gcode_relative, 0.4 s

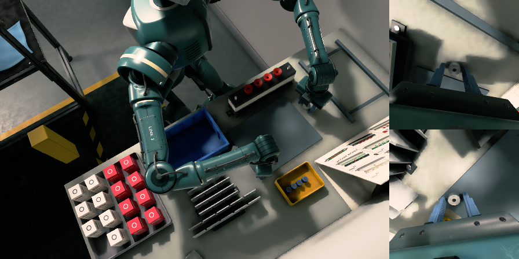R 461 -278 28, 0 0 -100, -43 90 0, 41. L 532 8 24, 0 1 -100, 93 -38 0, 42. Base. Camera 479 -546 1028, -26 28 -92, 89 43 -13

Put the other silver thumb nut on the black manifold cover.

T1 G91 G1 X-0.1 Y-0.1 Z-6.5
T2 G91 G1 X0.0 Y0.0 Z-6.1
